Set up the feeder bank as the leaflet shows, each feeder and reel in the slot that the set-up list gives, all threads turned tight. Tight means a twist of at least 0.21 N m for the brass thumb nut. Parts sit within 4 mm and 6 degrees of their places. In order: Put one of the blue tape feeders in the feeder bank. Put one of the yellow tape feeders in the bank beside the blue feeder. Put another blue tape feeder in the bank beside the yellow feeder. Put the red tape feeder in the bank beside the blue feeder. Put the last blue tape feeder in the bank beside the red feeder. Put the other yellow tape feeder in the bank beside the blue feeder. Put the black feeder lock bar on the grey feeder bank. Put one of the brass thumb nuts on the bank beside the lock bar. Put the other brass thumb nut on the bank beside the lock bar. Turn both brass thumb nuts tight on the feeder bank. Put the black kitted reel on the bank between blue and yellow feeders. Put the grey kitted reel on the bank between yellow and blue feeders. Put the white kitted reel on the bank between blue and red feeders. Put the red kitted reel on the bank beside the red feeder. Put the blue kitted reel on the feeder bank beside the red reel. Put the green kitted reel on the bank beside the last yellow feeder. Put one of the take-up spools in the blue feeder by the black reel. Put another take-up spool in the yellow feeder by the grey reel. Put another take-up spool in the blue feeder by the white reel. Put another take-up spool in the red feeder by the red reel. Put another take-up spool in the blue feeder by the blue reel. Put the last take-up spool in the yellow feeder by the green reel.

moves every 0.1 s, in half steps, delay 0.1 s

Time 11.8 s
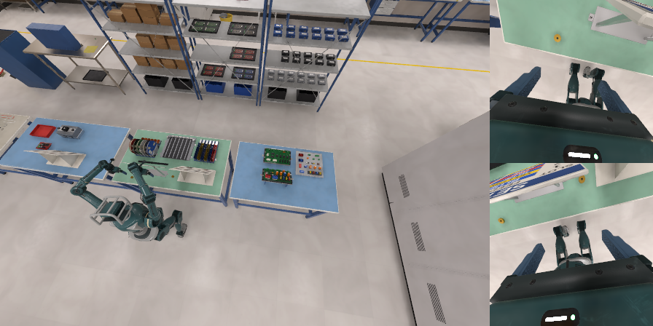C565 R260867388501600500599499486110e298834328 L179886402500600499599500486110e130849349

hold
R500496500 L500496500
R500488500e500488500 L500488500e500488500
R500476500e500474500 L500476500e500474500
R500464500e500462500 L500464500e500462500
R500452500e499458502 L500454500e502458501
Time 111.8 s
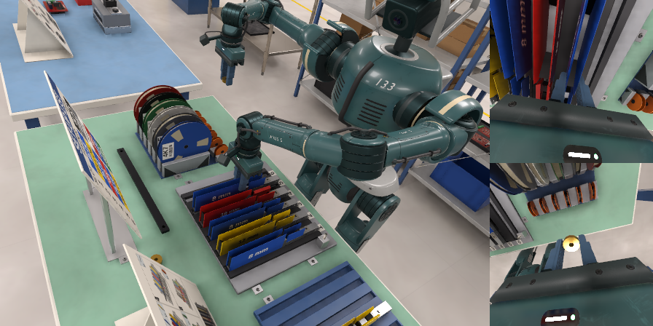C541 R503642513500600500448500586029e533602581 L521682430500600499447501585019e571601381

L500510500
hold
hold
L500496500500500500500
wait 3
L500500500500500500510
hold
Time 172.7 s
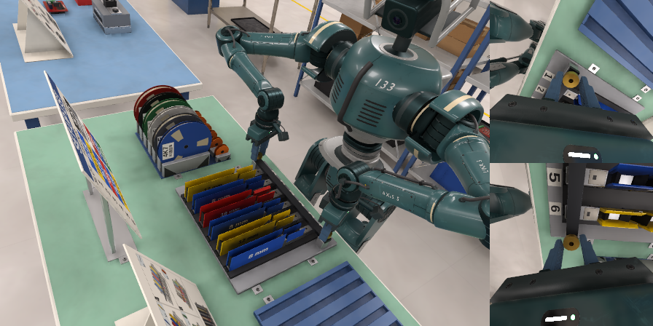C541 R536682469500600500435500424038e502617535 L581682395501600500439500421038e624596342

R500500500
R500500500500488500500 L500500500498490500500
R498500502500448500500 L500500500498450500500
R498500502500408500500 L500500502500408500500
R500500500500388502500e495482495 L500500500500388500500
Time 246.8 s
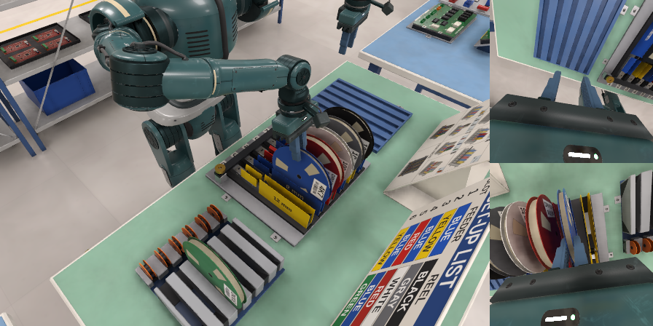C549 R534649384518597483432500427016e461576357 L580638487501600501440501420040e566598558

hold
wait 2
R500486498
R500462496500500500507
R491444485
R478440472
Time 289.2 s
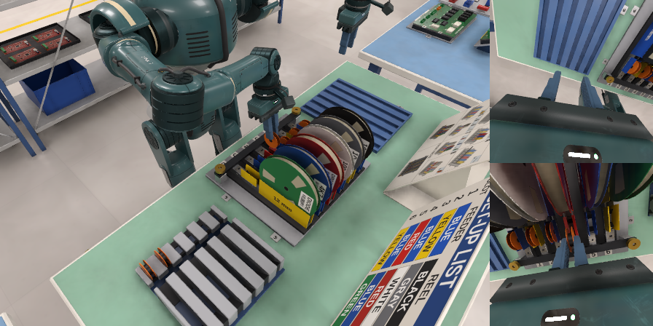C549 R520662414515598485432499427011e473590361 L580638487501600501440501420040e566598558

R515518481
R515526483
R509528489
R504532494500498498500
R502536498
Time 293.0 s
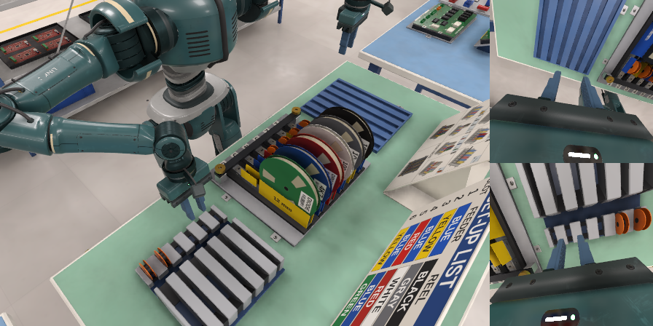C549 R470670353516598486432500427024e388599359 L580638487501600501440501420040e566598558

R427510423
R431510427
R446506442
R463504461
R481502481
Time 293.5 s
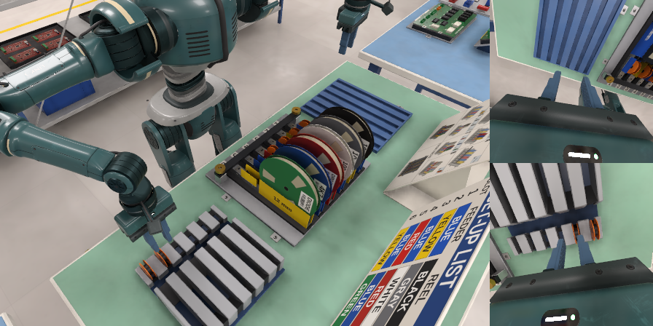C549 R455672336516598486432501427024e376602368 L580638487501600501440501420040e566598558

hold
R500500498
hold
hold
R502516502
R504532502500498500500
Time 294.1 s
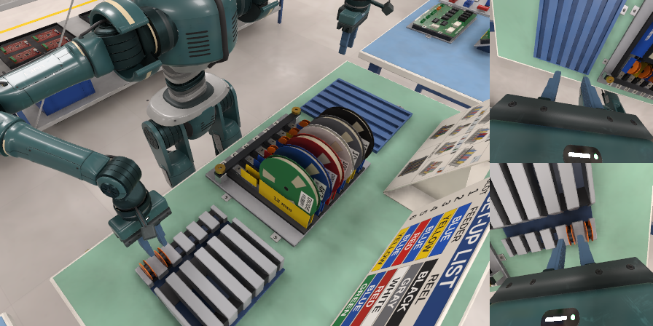C549 R454673335516598486432500427024e376602368 L580638487501600501440501420040e566598558

R502540502
R502536500
R500526500
R500516500
R500506500
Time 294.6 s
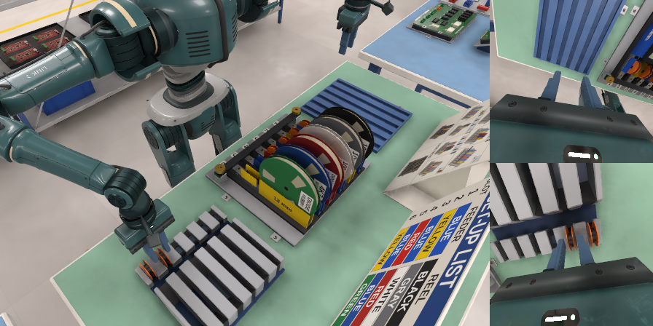C549 R455681335516598486432500426024e378602366 L580638487501600501440501420040e566598558

hold
R500500500
R500500500500500500476
hold
hold
hold
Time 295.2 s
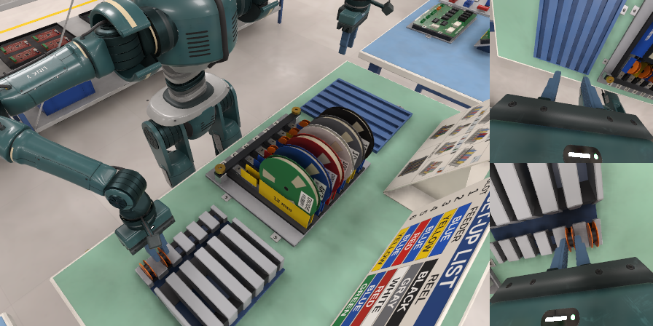C549 R455681335516598486432500426012e378602366 L580638487501600501440501420040e566598558

hold
hold
R500488500
R502466502
R511450515
R528446534
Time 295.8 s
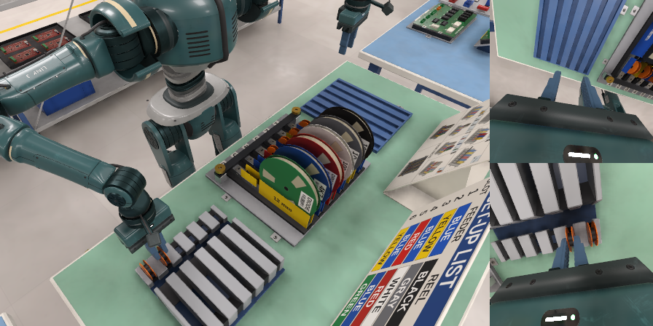C549 R455677336516598486432500426011e377602367 L580638486501600501440501420040e566598558

R546456555
R561470570
R571480581
R572482585e569476453 Le500502500
R574482587e582468450
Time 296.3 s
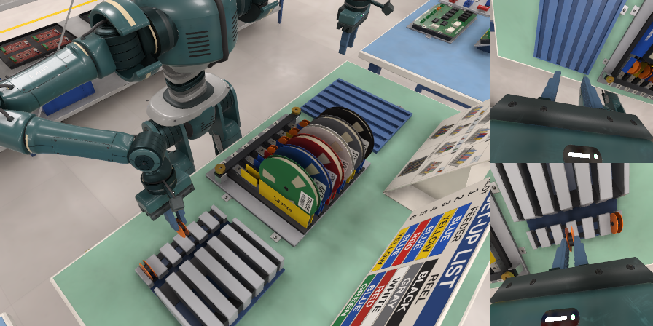C549 R469668353515598486432500426011e388599358 L580638487501600501440501420040e566598558

R572480585e598468453
R572482587e605470455
R572482587e621468464
R572484587e626470473
R572484587e631476485
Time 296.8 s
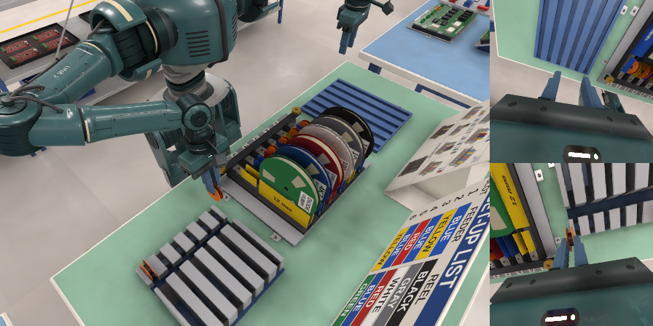C549 R487663375515598485432499426011e418591348 L580638486501600501440501420040e566598558

R572484587502500498500e631480497
R572488587e632482509
R570492585e629486521
R567496581
R554502566
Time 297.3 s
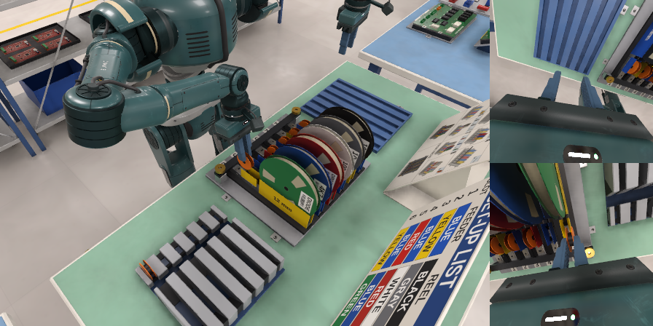C549 R505660397515598485432499426011e452587351 L580638487501600501440501420040e567598558

R533510542
R517512519
hold
R502502500
hold
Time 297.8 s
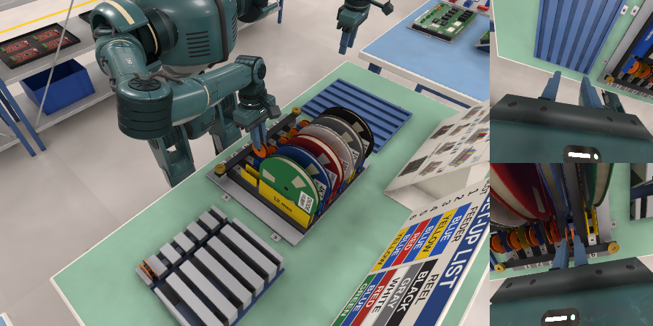C549 R512662405515598485432500426011e461588354 L580638486501600501440501420040e566598558

hold
hold
R507510490
R513520485
R515526485
R511528489
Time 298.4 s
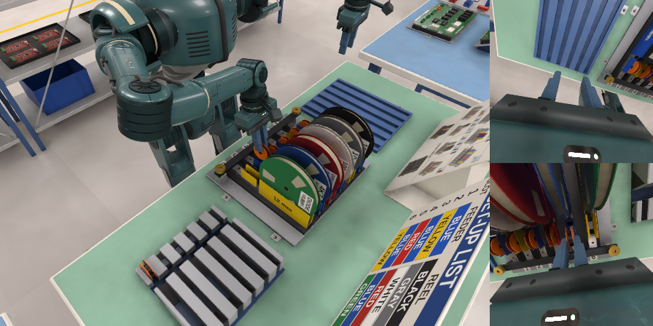C549 R513664403515598486432500426011e461590354 L580638487501600501440501420040e566598558

R504534494
R500538498
R500532500
R500524500
R500512500
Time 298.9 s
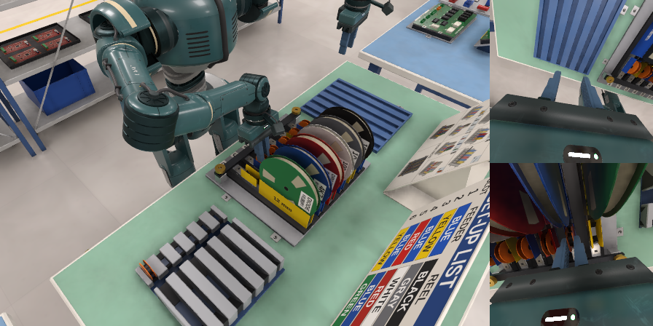C549 R515672402515598486432500426011e462595354 L580638487501600501440501420040e566598558

hold
hold
R500500498
hold
hold
hold
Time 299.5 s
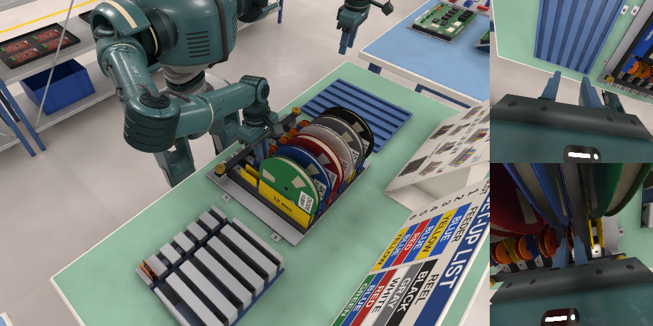C549 R514673402515598486432500426011e462595354 L580638487501600501440501420040e566598558

R502502500500500500510
hold
R500500500
hold
hold
R498484498
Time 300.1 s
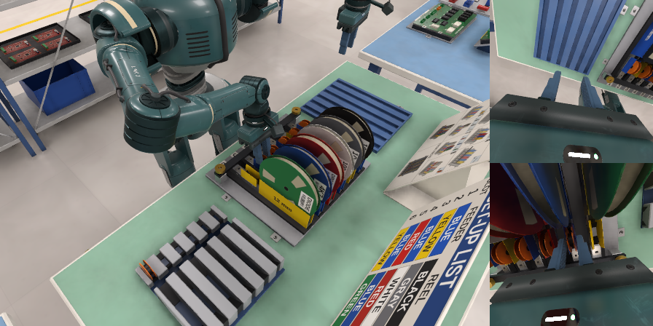C549 R514673402515598486432500426021e462595354 L580638487501600501440501420040e566598558

R495466492500502500503
R481456479
R465460461
R448478442
R435496427
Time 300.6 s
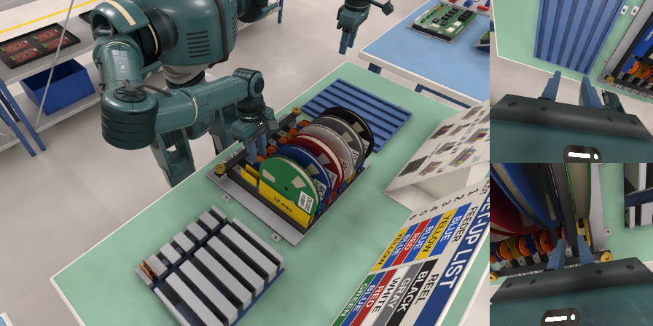C549 R508664395515598486432500427024e449590350 L580638487501600501440501420040e566598558

R427508421
R427510421e374506489
R425510421e374506501
R427510419
R425510419498500502500
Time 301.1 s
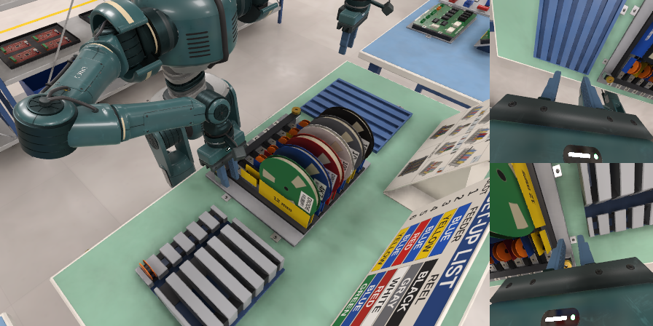C549 R489666374516598486432501427024e416593348 L580638487501600501440501420040e566598558

R425510419
R425510421
R427510421
R425510421
R425510419
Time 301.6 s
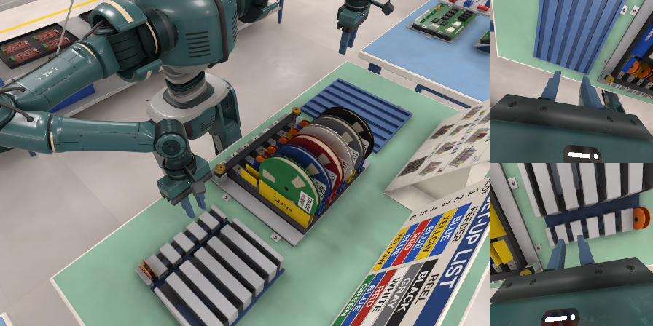C549 R470669353516598486432500427024e388599359 L580638487501600501440501420040e566598558

R425510421500500502500
R427510421
R429508423
R433508427
R448506444
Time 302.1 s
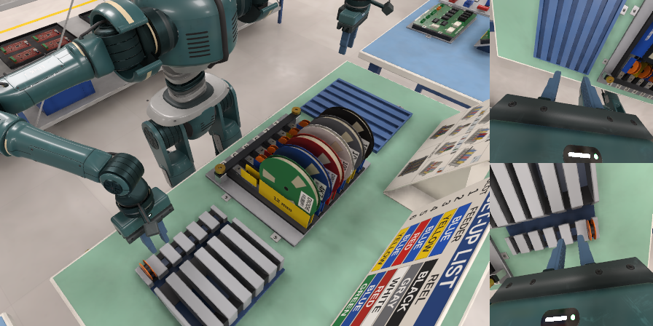C549 R452671333516598486432501427024e374603369 L580638487501600501440501420040e566598558

R465506461
R481502479
hold
hold
hold
hold
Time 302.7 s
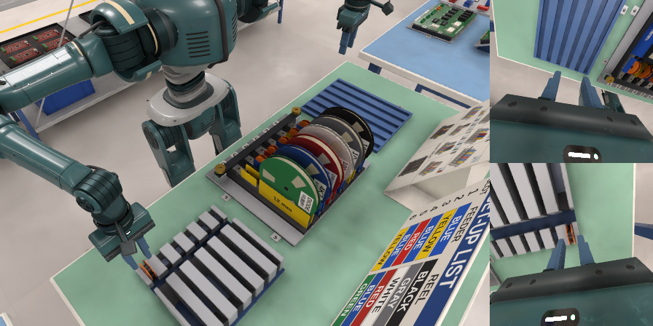C549 R447672328516598486432500427024e373604371 L580638487501600501440501420040e566598558

R504516502
R504532502500500498500
R504540502
R502536500
R500526500
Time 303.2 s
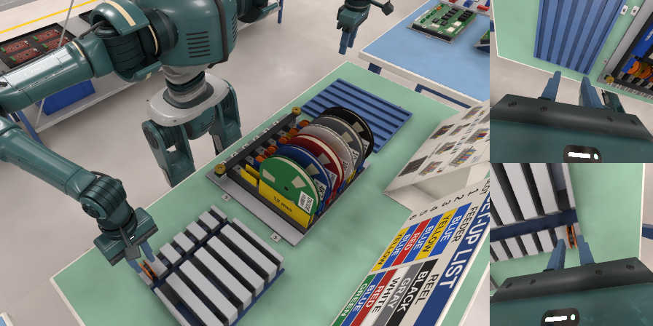C549 R448679328516598486432501427024e375603369 L580638487501600501440501420040e567598558

R500514500
R500506500
hold
hold
R500500500500500500476
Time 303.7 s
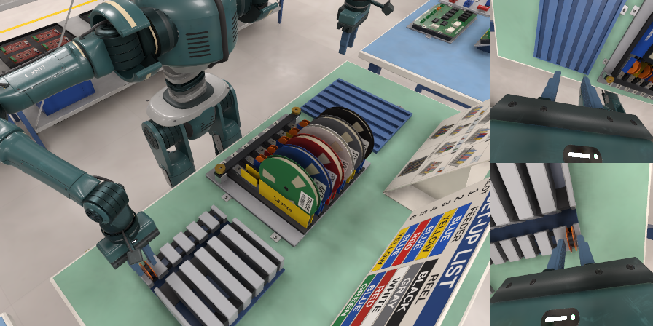C549 R448681328516598486432501427024e375603369 L580638487501600501440501420040e567598558

hold
hold
hold
R500496500
R500478502
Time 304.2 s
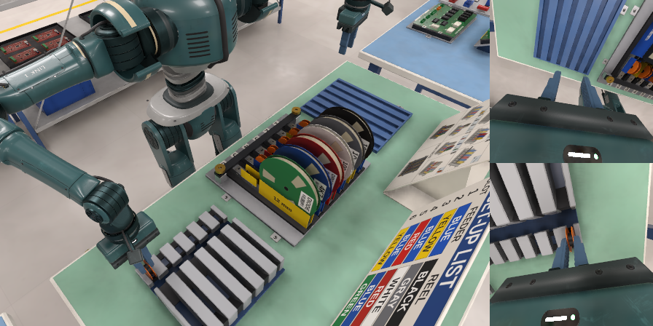C549 R448681328516598486432501427011e375603369 L580638487501600501440501420040e566598558

R504458506
R519450521
R537450543
R554462562
R565476577
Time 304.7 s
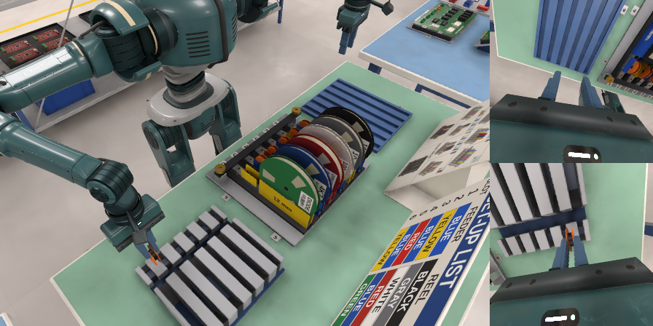C549 R454670336516598486432501427011e375603369 L580638487501600501440501420040e567598558

R570486583
R570486585
R572484585e563478452 Le500500498
R570484585e576470451
R570482583
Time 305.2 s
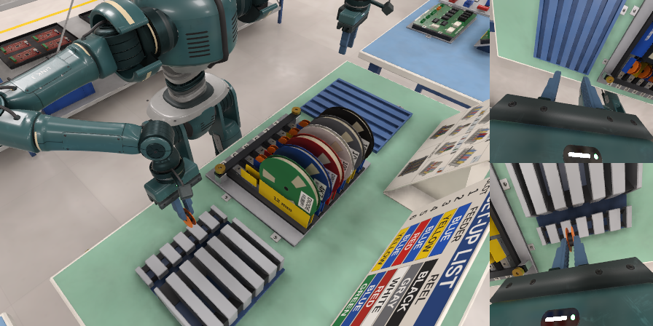C549 R472665358516598485432500427011e390598357 L580638487501600501440501420040e567599558

R570486585
R572486585
R570486585
R570484585
R570484585e635474491
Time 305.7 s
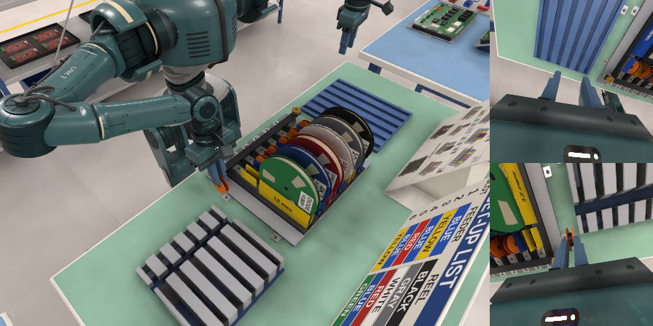C549 R490662380515598485432499427011e420591348 L580638487501600501440501420040e567599558

R569486581e632476503
R561492574e617484512
R542502553
R524510530
R509510511
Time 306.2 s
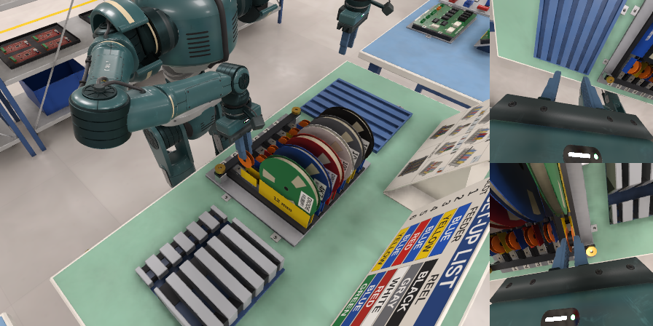C549 R503661396515598485432499427011e446588349 L580638487501600501440501420040e567599558

hold
hold
hold
hold
R509510491
R515520483
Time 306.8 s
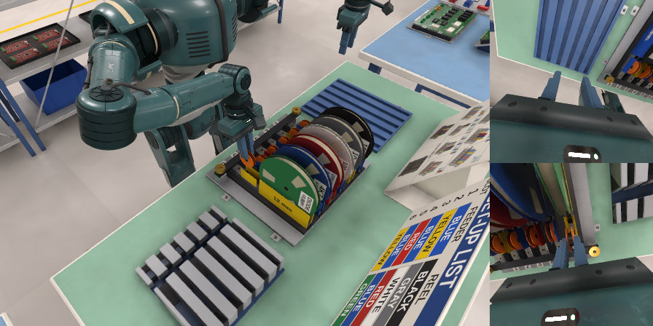C549 R504662396515598485432500427011e447589349 L580638487501600501440501420040e567599558

R513526483
R509528489
R505532492
R502536498
R500534500
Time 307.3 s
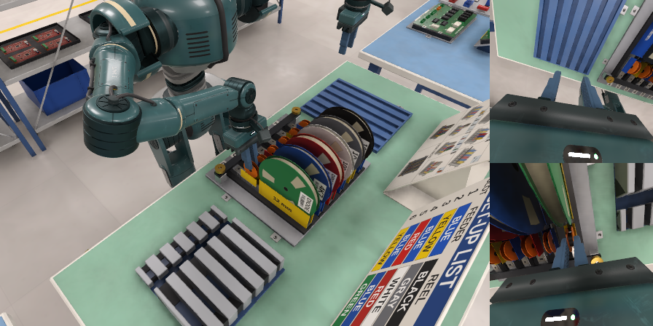C549 R506670393515598486432500427011e448594349 L580638487501600501440501420040e567599558

R498526500
R498514500
R500508498500498500500
hold
hold
R500500498500500500500
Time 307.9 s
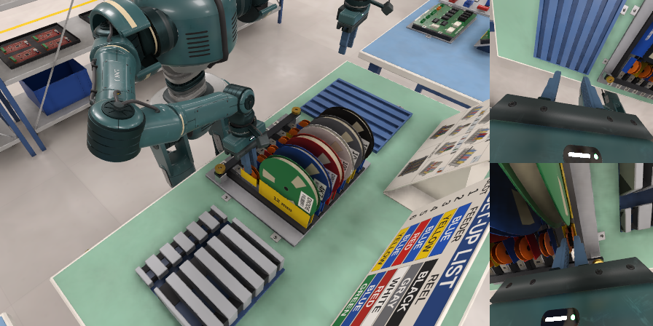C549 R506673393516598486432500426011e448596349 L580638487501600501440501420040e567599558

hold
hold
hold
R500500500
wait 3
R500500500500500500510
hold
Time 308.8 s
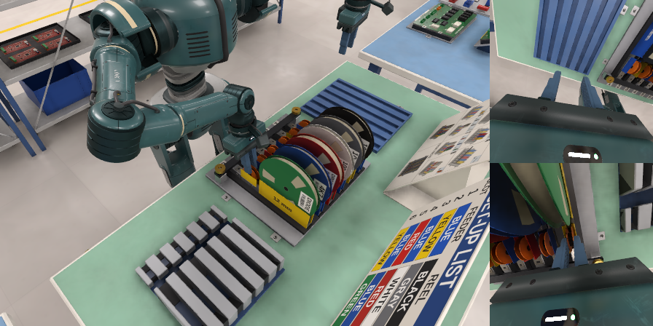C549 R506673393516598486432500426011e448596349 L580638487501600501440501420040e567599558

hold
hold
hold
R498486498
R496464494500500500519
R487442481502500502500
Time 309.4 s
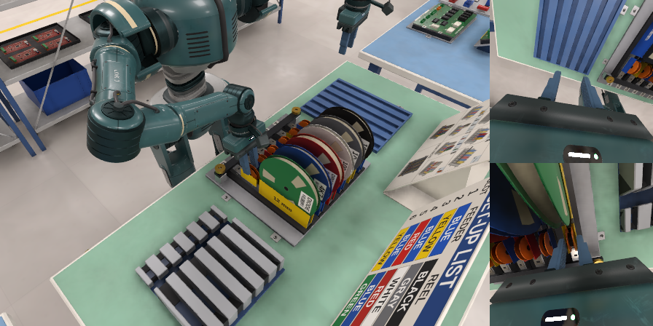C549 R506672393516598486432500426021e448595349 L580638487501600501440501420040e567599558

R472432468504502504500
R455430453506504506500
R442436440507506509500
R436442433507506509500
R435444431507506509500
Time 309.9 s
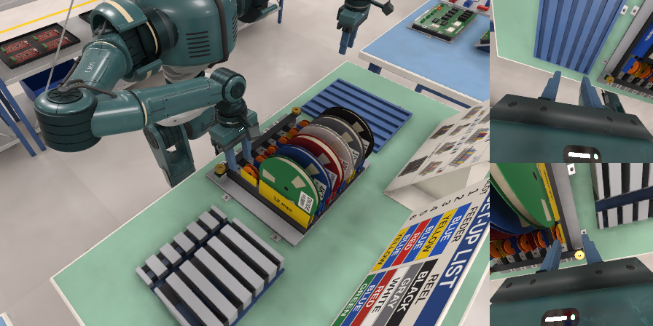C549 R495654382511599490430500429040e424587348 L580638487501600501440501420040e567599558

R433444431507506509500
R433444431507506509500e408498522
R437446431507506509500
R440448436507506509500
R450458446505506508500
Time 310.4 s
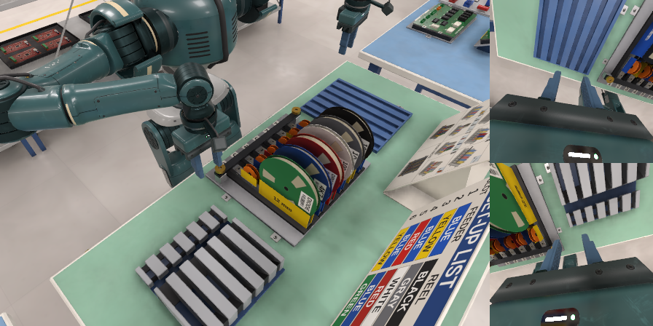C549 R479639365504600497427501432040e401588353 L580638487501600501440501420040e567599558

R465472461504504506500
R479484479
hold
hold
hold
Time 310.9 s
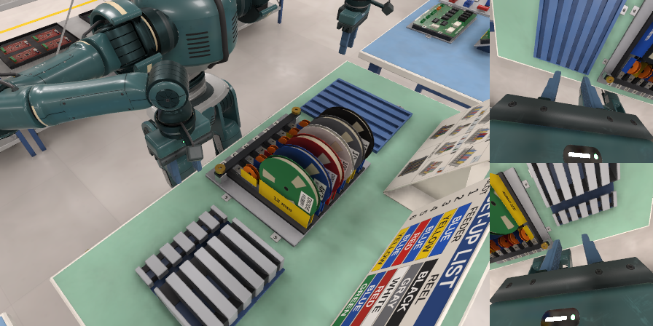C549 R472633358501600499425500434040e397590354 L580638487501600501440501420040e567599558

hold
hold
hold
hold
hold
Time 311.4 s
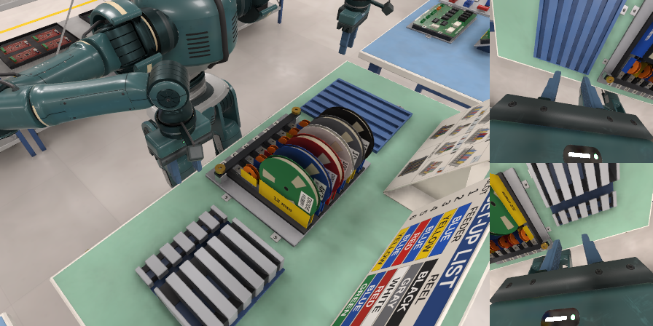C549 R472634358501600499425500434040e397589354 L580638487501600501440501420040e567599558

hold
hold
hold
hold
hold
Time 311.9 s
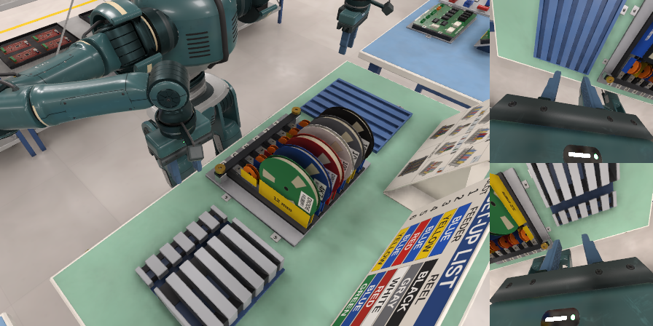C549 R472634358501600499425500434040e397589354 L580638487501600501440501420040e567599558

done
